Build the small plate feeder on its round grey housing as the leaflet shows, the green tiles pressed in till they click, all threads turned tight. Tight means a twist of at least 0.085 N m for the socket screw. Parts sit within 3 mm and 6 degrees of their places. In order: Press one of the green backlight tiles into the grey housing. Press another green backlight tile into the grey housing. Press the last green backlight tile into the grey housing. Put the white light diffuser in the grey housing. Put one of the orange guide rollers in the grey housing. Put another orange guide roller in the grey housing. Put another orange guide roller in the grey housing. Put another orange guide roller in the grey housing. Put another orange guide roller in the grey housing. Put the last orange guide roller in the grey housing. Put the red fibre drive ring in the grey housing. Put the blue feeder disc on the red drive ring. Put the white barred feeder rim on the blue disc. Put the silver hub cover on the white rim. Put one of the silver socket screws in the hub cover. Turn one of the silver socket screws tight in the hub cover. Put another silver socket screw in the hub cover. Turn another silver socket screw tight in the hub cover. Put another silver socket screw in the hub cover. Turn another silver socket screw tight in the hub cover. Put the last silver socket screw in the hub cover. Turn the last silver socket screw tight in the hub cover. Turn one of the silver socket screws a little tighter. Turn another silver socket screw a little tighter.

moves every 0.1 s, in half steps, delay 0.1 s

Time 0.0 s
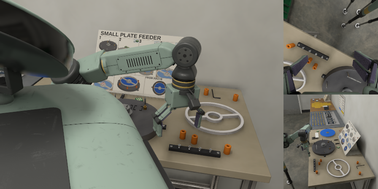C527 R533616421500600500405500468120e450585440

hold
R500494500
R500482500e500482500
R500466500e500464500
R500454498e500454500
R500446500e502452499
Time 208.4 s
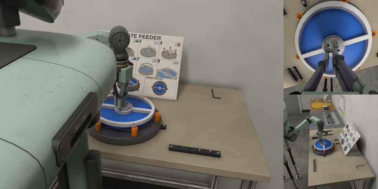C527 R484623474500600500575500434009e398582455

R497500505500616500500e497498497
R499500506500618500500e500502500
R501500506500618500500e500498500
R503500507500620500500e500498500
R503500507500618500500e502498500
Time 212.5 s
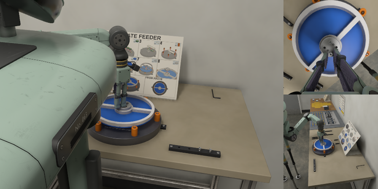C527 R484623475500600500564500423016e397572450

R507500497500382500500e505504505
R506500499500382500500e505502503
R506500501500382500500e506508508
R506500501500380500500e506506508
R506500501500406500491e506510510
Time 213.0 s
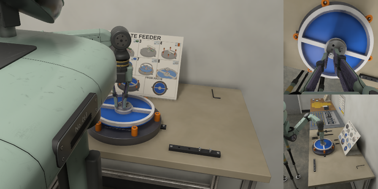C527 R485623474500600500597500523016e398573451

R502500500500454500500
hold
hold
hold
R500500500500500500497
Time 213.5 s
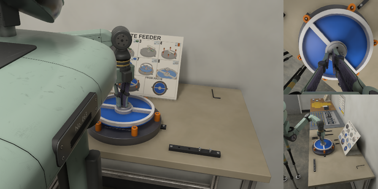C527 R486623474500600500579500562008e399574452

R498500500500528500500
R496500499500576500500e500536516
R494500499500606500500
R494500501500618500500e498528510
R493500503500620500500e497514503
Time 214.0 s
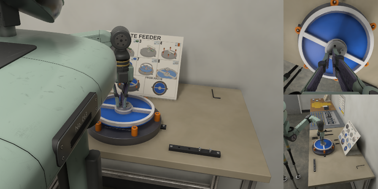C527 R485623474500600500600500508008e398582455

R495500503500620500500e496502499
R495500505500620500500e497496497
R497500505500616500500e496502499
R498500508500618500500e497498497
R498500508500620498500e500504500
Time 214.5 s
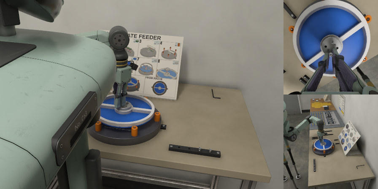C527 R483623474500600500560500420008e398582455

R501500506500618498500e500496498
R503500507500618500500e502496500
R504500507502618500500e503500503
R505500505500620500500e504496501
R507500504500618500500e503500503
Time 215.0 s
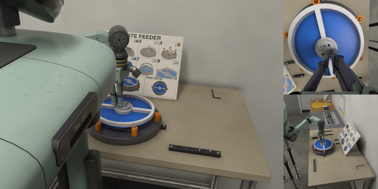C527 R483623477500600500444500417008e398582455

R507502504500618500500e504494501
R508502502500620498500e505506505
R508502500500616498500e503502503
R507502497500618500500e505502503
R507502497500620500500e506496501
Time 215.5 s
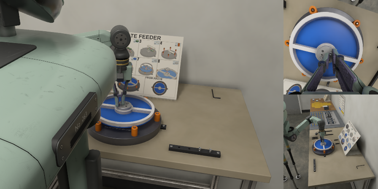C527 R485623477500600500400500502008e399582456

R505502495500618500500
R505502495500618500500
R503502495500592500500e509530514
R500502498500542500500
hold
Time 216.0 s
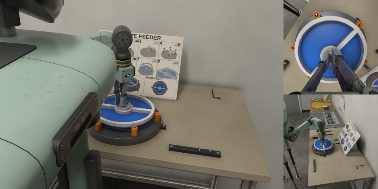C527 R486623476500600501452499588008e401587459

R500502500
hold
R500502500498500500508
hold
hold
hold
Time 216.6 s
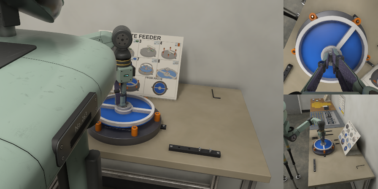C527 R486623476500600500457500590014e401587459

hold
hold
R498498501500472500500
R497498503500426500500
R497498503502392500500
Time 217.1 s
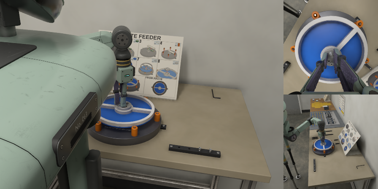C527 R486623476500600500444500583016e401587459

R495500503500380500500
R493500503500382500500e490450473
R493500503500382500500
R494498499500382500500e493478486
R494500499500380500500e493496494
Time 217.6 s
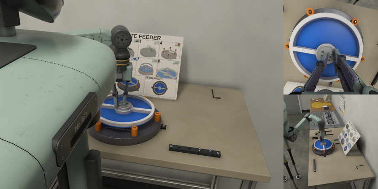C527 R485623477499600500401499486016e399574452

R494500499500382498500e493500494
R495500497500380500500e493502496
R495500495500382500500e496494493
R497500493500382500500e497500497
R499500494500380500500e497494495
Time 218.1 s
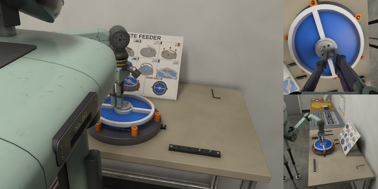C527 R483623476500600500480500402016e397573451

R501500494500382500500e499496498
R501500494500380500500e500498498
R503500495500382500500e500496498
R505500495500382500500e501500502
R505500495500380500500e503506507
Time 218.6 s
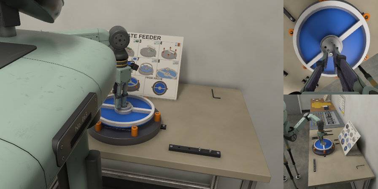C527 R484623474500600500579500439016e397572450

R505500497500380500500e507504506
R506500499500384500500e505500503
R506500499500384500500e506506508
R506500501500380500500e506506508
R505500503500406500490e504514509
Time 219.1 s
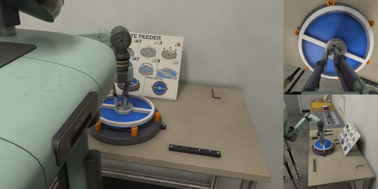C527 R485623474500600500594500534016e398573452

R504500501500456500500
R500500500500488500500
hold
hold
hold
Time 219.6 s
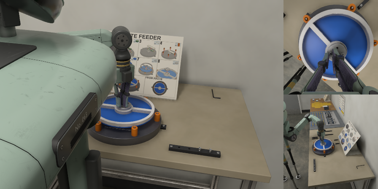C527 R486623474500600500578500562009e399575453

R500500500500528500496
R496500499500574500500e500540518
R494500499500606500500
R494500501500620500500e496524507
R494500501500618500500e494506499
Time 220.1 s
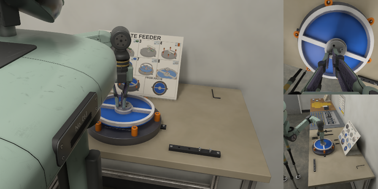C527 R485623474500600500600500508009e399581456

R495500503500620500500e494504499
R495500505500618500500e497498497
R497500505500620500500e498502500
R497500505500618500500e499496498
R499500506500620500500e500502500
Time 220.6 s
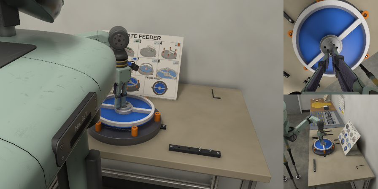C527 R483623475500600500540500408009e398582455

R501500506500618500500e500498500
R501500506500618500500e502498500
R503500507500618500500e500498500
R505500505500618500500e504496501
R505500505500618500500e503500503
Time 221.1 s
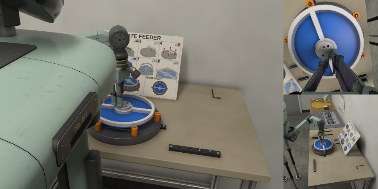C527 R484623477500600500435500424008e398582455

R505500503500618500500e504496501
R505500503500620500500e505506505
R508500502500618498500e505500503
R506500499500618498500e503502503
R506500499500618500500e504496501
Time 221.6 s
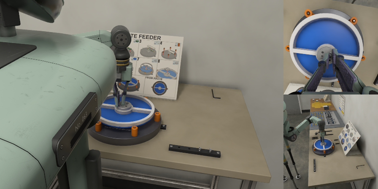C527 R485623477500600500403500525008e399582456

R507500497500618500500
R505500495500618500500e508532516
R505500497500592498500
R502500499500544498500
hold
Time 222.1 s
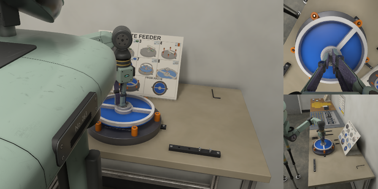C527 R486623476500600500455500590008e401587459

R502500500500500500500
R502500500500500500504
hold
hold
R502500500500498500510
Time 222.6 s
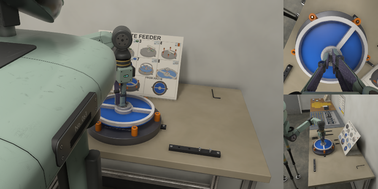C527 R486623476500600500458500591008e401587459

R502500500500498500508
hold
hold
R498500501500472500500
R497498503500424500500
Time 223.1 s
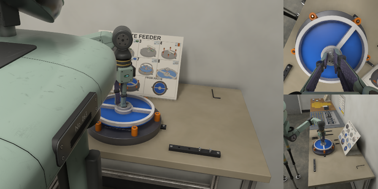C527 R486623476500600500450500586016e401586459

R495498505500392500500
R495500503500384500500e488452474
R493500503500384498500
R494500501500380500500
R494500499500380500500e493478486
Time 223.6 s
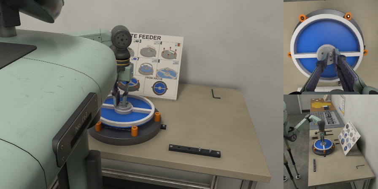C527 R485623477500600500400500509016e399577454

R494500499500380500500e493496494
R494500499500380498500e493500494
R495500497500382500500e495502497
R495498495500380500500e496494493
R497500493500382500500e497498497
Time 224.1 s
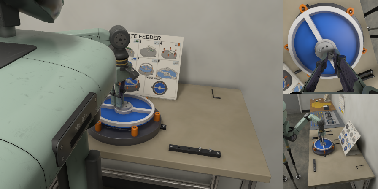C527 R484623476500600500458500409016e398573451

R497500493500380500500e497494495
R501500494500382500500e499496498
R501500494500382500500e501504502
R503500495500380500500e502496499
R505500495500382500500e502496500
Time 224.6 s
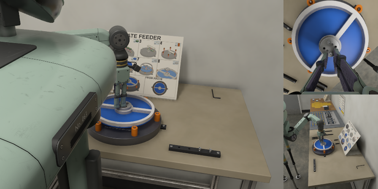C527 R484623475500600500555500416016e397573450

R505500495500380500500e503506505
R507500497500380500500e505504505
R506500499500382500500e505500503
R506500499500380500500e504506507
R506500501500380500500e504508507
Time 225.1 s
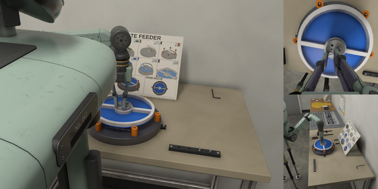C527 R485623474500600500599500513016e398573451

R505500503500408500490e502512509
R502500500500456500500
R500500500500490500500
hold
R500500500500500500500
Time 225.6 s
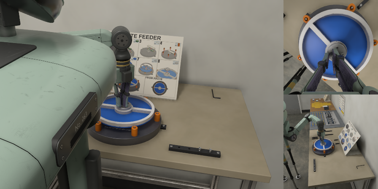C527 R486623474500600500579500562009e399575453

R500500500500500500496
R500500500500526500500
R496500499500574500500e500538516
R494500499500608500500
R494500501500616500500e500526510
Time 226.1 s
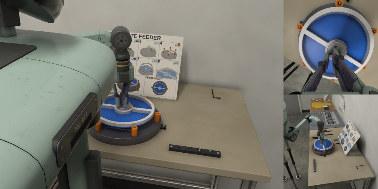C527 R485623474500600500596500529009e399578454

R494500501500618500500e496510501
R495500503500620500500e495500497
R495500503500620500500e497498497
R495500505500620500500e498502500
R497500505500620500500e499498498
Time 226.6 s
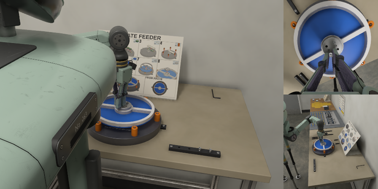C527 R484623474500600500568500427008e398582455

R499500506500618500500e500506502
R499500506500618500500e500498500
R501500506500620500500e502496500
R503500507500620500500e504498501
R503500507500620500500e504496501
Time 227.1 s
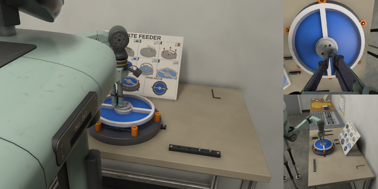C527 R483623476500600500454500411008e398582455

R505500505500620500500e505500503
R505500503500620500500e504494501
R507500504500618500500e505504505
R508500502500620500500e505498503
R506500499500620498500e503502503
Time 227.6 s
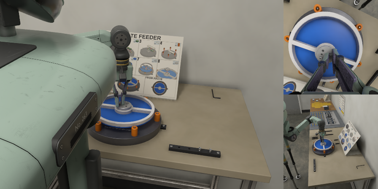C527 R485623477500600500400500502008e400582456

R506500499500620498500e502498500
R507500497500618500500
R505500497500620500500
R505500497500594498500e507532514
R504500501500544498500
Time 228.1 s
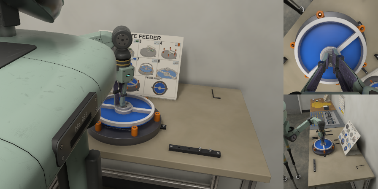C527 R486623476499600499447500585009e401586458

hold
hold
R505500503502500499510
R505500503502500499507
hold
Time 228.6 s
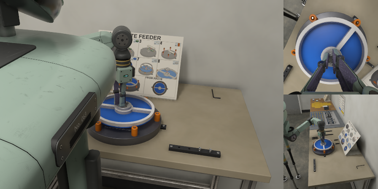C527 R486623476500600500457500590012e401587459

hold
R498500500500492500500
R498500501500454500500
R497500503500414500500
R495500503500394498500
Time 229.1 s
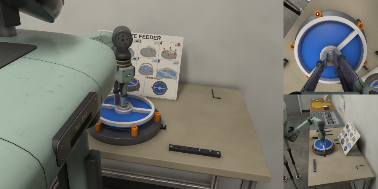C527 R486623477500600500430500571016e401584458

R495500503500392500500
R494500501500392500500e491454475
R494500501500390500500
R494498499500392498500e493480486
R494500501500398498484
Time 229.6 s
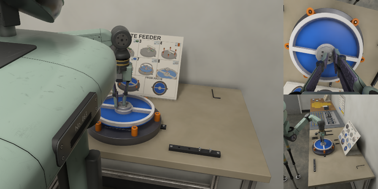C527 R485623477500600500401500487016e399574453

R496500499500436500500
R500500500500476500500e500498498
hold
hold
hold
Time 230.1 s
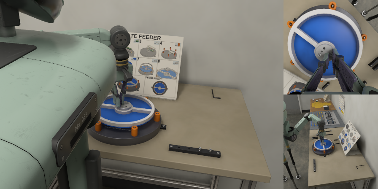C527 R484624477500600500413500450008e398573451

R500500500500508500500
R504500501500548500500
R506500501500592500500
R506500501500612500500
R506500501500608500500
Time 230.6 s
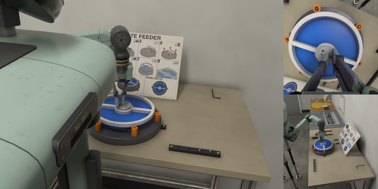C527 R485623477500600500400500505009e399580455

R503500503500566500500
R503500505500526498510
R503500505502504499505
hold
hold
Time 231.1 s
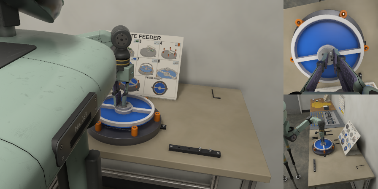C527 R486623477500600500406500534014e400584457

R498500500500500500486
hold
R500500500
hold
hold
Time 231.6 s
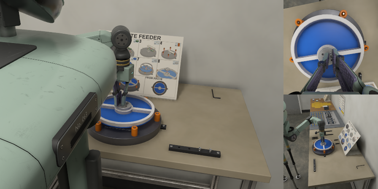C527 R485623477500600500406500534009e400584457

hold
R500500500500508500500
R502500499500544500500e499484494
R505500497500582500500e502490499
R503500495500600500500
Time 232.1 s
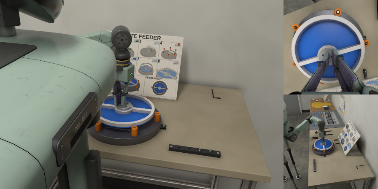C527 R486624477500600500421500561008e400582457

R503500497500596500500
R503500497500560500500
R500500498500524500500
hold
hold
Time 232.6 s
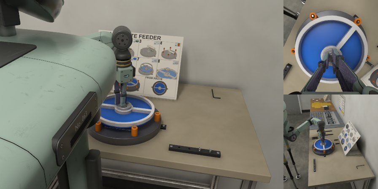C527 R486623476500600500456500590009e401587459

R500500500500502500510
R500500500500500500505
hold
hold
R500498500
R500490500
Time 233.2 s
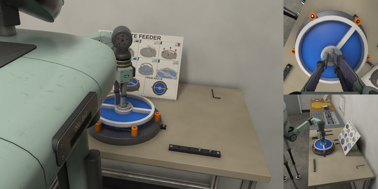C527 R486623476500600500457500590014e401587459

R500484498500498500500
R510482494500490500500
R524480487500476500500
R548474470500450500500
R570470455500424500503e555428501
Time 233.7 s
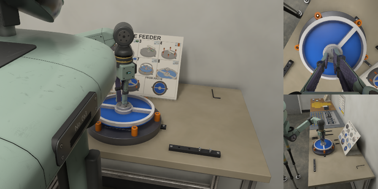C527 R489620475500600500449500586014e403584459

R587476445500408500500e569416496
R594486442498400500504e576420491
R592500442499400498500e581456505
R591508444500400498500e588492521
R591516444500400498500e595518531
